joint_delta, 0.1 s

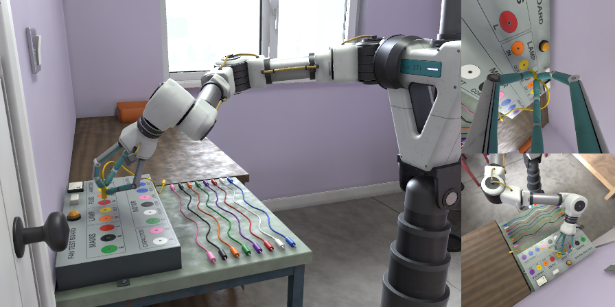R joints 88 34 -97 96 43 -92 112, 762 -247 124, 50 -46 -73, 49 -55 68, 9, tips 0 -20 199, 7 0 196, -6 -1 196. Torso joints 313. Base. Camera 767 720 474, -31 -91 -29, -95 32 -1

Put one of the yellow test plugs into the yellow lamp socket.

R499496502487511506490504i484499494m516499495 B500500500
